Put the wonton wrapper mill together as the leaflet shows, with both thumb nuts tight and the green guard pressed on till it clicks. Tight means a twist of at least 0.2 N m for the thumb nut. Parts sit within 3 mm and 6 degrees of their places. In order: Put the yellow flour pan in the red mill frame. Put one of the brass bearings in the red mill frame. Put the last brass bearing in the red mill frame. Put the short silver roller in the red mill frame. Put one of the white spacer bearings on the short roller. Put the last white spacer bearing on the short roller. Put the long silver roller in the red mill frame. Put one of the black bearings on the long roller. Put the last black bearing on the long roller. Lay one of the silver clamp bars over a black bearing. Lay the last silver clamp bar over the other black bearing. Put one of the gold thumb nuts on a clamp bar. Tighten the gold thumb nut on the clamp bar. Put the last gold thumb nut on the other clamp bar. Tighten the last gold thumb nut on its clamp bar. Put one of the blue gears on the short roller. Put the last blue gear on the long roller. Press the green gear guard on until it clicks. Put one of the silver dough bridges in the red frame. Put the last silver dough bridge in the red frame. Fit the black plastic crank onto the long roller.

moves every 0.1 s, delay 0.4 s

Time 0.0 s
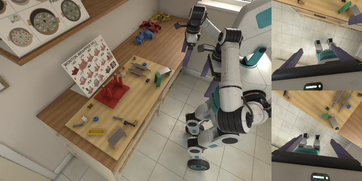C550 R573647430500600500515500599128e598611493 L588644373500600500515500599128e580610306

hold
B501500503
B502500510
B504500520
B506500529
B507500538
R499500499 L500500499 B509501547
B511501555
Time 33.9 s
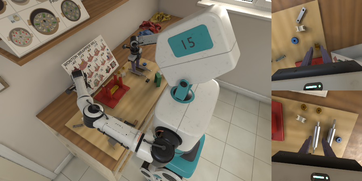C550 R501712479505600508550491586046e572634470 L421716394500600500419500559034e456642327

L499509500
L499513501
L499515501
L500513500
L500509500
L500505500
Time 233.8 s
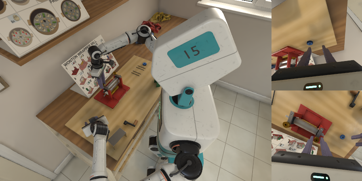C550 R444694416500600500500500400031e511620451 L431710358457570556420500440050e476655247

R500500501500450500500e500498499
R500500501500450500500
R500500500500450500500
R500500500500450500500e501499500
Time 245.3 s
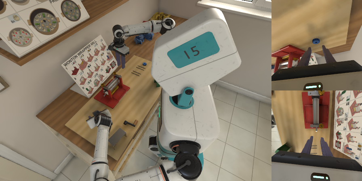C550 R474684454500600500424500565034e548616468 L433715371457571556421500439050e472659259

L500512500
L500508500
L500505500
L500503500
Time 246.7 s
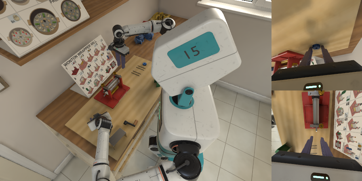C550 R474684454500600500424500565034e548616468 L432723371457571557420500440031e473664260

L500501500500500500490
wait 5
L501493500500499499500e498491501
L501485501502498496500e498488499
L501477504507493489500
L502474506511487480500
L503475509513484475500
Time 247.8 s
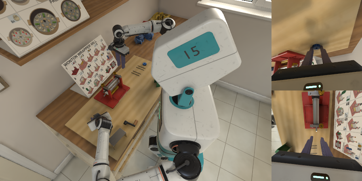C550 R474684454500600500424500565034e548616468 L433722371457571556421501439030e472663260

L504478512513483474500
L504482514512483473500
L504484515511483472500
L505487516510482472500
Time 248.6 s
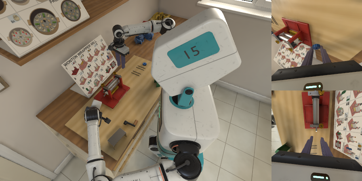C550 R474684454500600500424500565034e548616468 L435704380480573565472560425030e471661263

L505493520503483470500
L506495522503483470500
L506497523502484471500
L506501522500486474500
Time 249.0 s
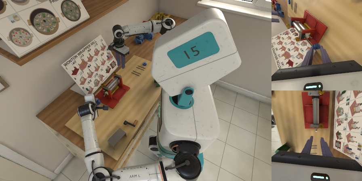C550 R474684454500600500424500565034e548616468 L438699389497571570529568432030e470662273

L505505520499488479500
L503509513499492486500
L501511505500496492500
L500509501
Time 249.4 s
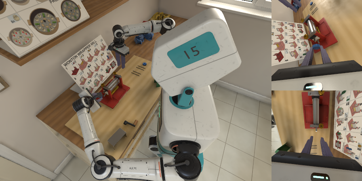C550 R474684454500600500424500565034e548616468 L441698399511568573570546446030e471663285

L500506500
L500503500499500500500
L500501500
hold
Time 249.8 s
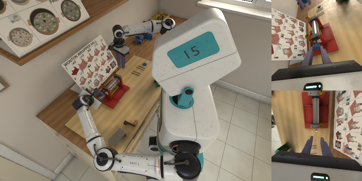C550 R474684454500600500424500565034e548616468 L442702402516566573580534452030e471665289

hold
hold
L500506500
L500512500501500501500
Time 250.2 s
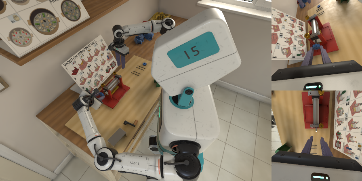C550 R474684454500600500424500565034e548616468 L442703402516567573581534451030e472665290

L500518501502500501500
L500521501
L502516502501500501500
L502508504
L502503504
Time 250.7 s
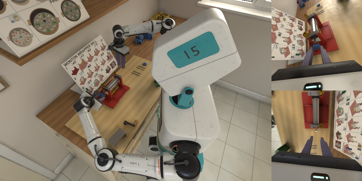C550 R474684454500600500424500565034e548616468 L442708402515566574580536452030e472668289

L503501504
L504500505
L504500507499500499500
L504500508497500496500
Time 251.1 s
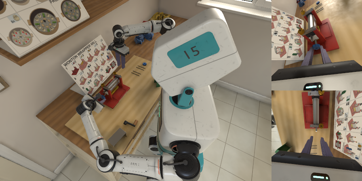C550 R474684454500600500424500565034e548616468 L443712404514565574580537452030e473671290

L505500508495500492500
L504500506494500491500
L503500505495500491500
L502500504497499494500
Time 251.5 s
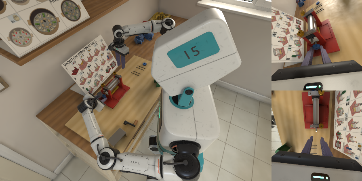C550 R474684454500600500424500565034e548616468 L444713406516567573581533451030e473670294

L502500503498499498500
L501500502
hold
hold
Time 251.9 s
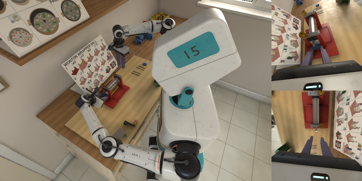C550 R474684454500600500424500565034e548616468 L446713409525569568584519450030e475666303

hold
L500500500500500499515
L500500500500500499510
hold
hold
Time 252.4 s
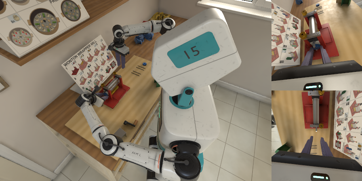C550 R474684454500600500424500565034e548616468 L446713409525570567584519450030e475666304

hold
hold
hold
hold
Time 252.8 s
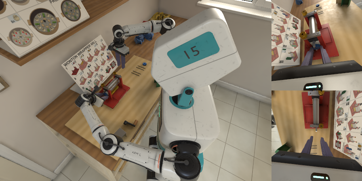C550 R474684454500600500424500565034e548616468 L446713409525569567585518450040e475666305

R505500506501498501516 L498496496
R512500514503494503500 L496490491
R521504524505487506500 L496481485499500501500
R527508531508481508500 L495474481497500502500
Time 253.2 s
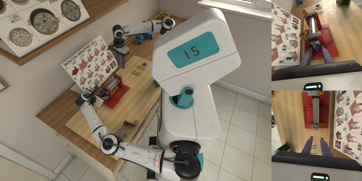C550 R474684454500600500424500565034e548616468 L446713409525569567585518450040e475666305

R526510531510478508500 L496472476494500502500
R521511528512477507500e518592505 L499472471492501503500
R519511527513477506500e514583494 L499473465490501503500
R524513530516476506500e524567485 L500474455487500504500
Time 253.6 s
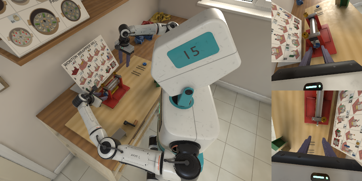C550 R481685462492600505416491553050e557624472 L444706404524570567584518450040e474664300

R526513532519474507500e536555478 L503475447484500506500
R527514534521474506500e547542473 L504478442482500507500
R525514534523474504500e550533469 L504482440481501506500
R525514533525475503500e548533461 L504485439480501506500
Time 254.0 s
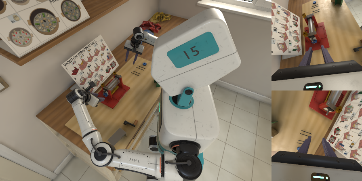C550 R491691476473594519405471511050e570670472 L444693387520582554584515447040e469651288

R525515532526476503500e544534453 L505488438481500506500
R526518532527477502500e540532447 L506491438482500506500
R527521532527478501500e532529443 L506494439484500505500
R524525529525482500500 L505497448487500503500
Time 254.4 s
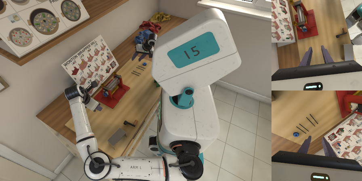C550 R503697491454582534413467463050e591688458 L445684361510595529582509444040e470638275

R520526524521487500500 L505501459490501502500
R513523515514492499500 L503504472494501501500
R507517508509495499500 L502505483496500501500
R502511503505497500500 L501505491
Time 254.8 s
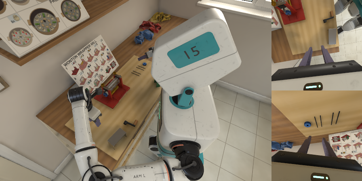C550 R514706505439565546432487428050e606700434 L448681335501600507582503443040e473632262

R500506501 L500504497
R500502500 L500503499
R500501500
hold
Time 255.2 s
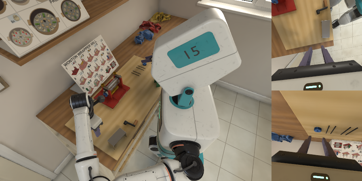C550 R518714509435558550439500421050e610703425 L449683326499600501582501443040e474632257

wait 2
R499504499501500500500
R499509499501499500500
R500512500
R501513500
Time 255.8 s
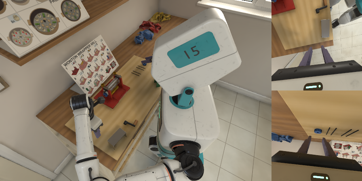C550 R518715509435558550439500421050e609703424 L449683326499600500582501442040e474632256

R500512500
R500509500
R500505500
R500503500
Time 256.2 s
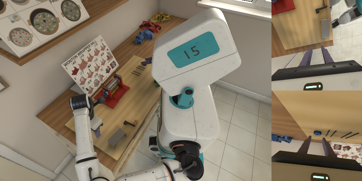C550 R518719509435557550440500420050e609704422 L449683326499600500582501442040e474632256

hold
hold
R500500500500500500473
hold
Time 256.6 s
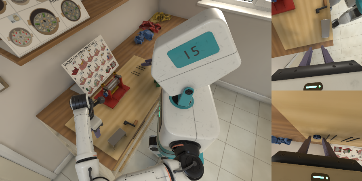C550 R518722509435557550440500420050e609705421 L449683326499600500582501442040e474632256

hold
hold
hold
hold
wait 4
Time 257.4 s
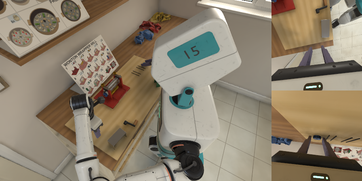C550 R518723509435557550440500420031e609705421 L449683326499600500582501442040e474632256

R500493500500500499490
R500483500501500498500
R498469498503499493500
R495458496505497486500
R489453492506495478500
R482453487507493474500
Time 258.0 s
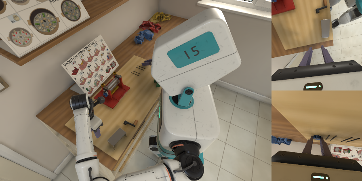C550 R518720509435558550440501420030e609704423 L449683326499600500582501442040e474632256

R476459483506492472500e460458572
R473465480505491471500e443458566
R469469478504491472500e439445558
R466474476502490473500
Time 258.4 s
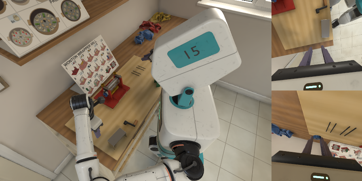C550 R515704507445566551445518418030e609695438 L449683326499600500582501442040e474632256

R467482476501491477500
R469489478500493484500
R476497483499495490500
R484502489499497494500
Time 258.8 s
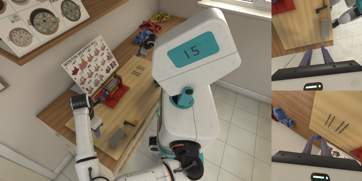C550 R501687497474581552474546415030e580665472 L449684326499600500582501442040e474633256

R491505495499498497500
R496504498
R499503499
hold
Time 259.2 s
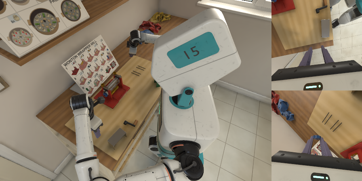C550 R489683488489586550493550413030e564647476 L449683326499600500582501442040e474632256

hold
hold
hold
B500500502
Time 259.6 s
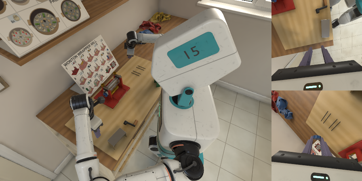C550 R488685488490586549495549413030e564646476 L449683326499600500582501442040e474632256

B500500511
B500500526
R499499499 L500500499 B500500541
R498499499 B500500553
R499500499 L500500499 B500500562
L500500499 B500500567
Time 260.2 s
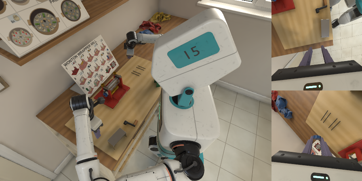C550 R484685486488586549497549413030e559647476 L449683323499600500583501444040e477632253

R500500499501499500500 B500500567
B500500563
B500500555
B500500543
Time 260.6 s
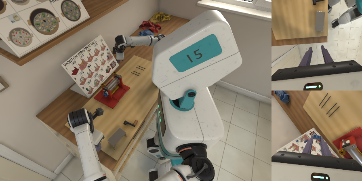C550 R460685469481586546512549414030e533646472 L453683303499600500591501460040e494633238

R500500501499500500500 L500500501 B500500529
B500500513
R501500502 L500500502
hold
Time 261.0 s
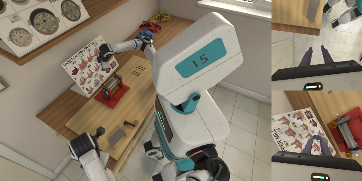C550 R437684447472586543529550418030e510646464 L462683283499600500597501477040e512633227

hold
hold
R501495494501499497500
R503490487502497493500
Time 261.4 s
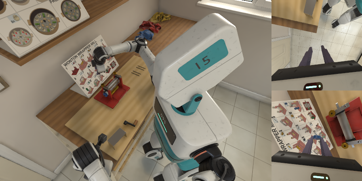C550 R433685443471586541532549419030e508646463 L464684279499600500598501481040e515633226

R505491472504493485500
R508495458506489477500
R509499453505487472500e461444460
R511503455504487470500e464446452
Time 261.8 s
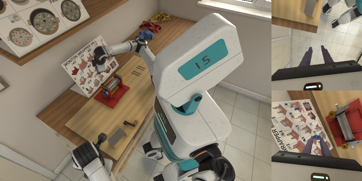C550 R434683441473587541534549420030e505643461 L464683280499600500598501481040e515632226

R511505456501487469500e466456445
R510510456499487469500e468469442
R508515460497489474500e471488450
R507519466497491480500e475505464
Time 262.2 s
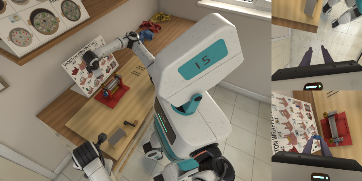C550 R437681423498589546563537432030e488620444 L464684279499600500598501481040e515632226

R505519480497495488500
R502517492498498495500
R500511499499499498500
R500506500
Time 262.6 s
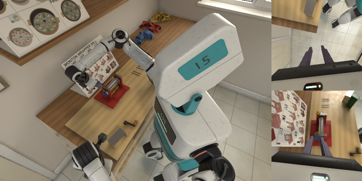C550 R441687405527583548584504445030e474614422 L464684279499600500598501481040e515632226

R500503500
hold
hold
hold
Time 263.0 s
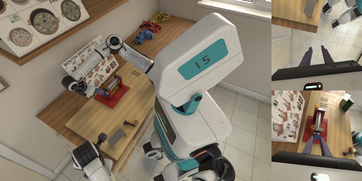C550 R442693401533582548586495449030e471616420 L464683279499600500598501481040e515632226

hold
R500505500
R500511500500500501500
R500519501
R500523501500500501500
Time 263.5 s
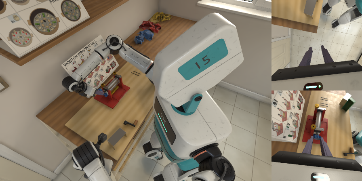C550 R442693401533582547586496449030e472616420 L464683279499600500598501481040e515632226

R501519502
R502512503
R502505504
R503501504
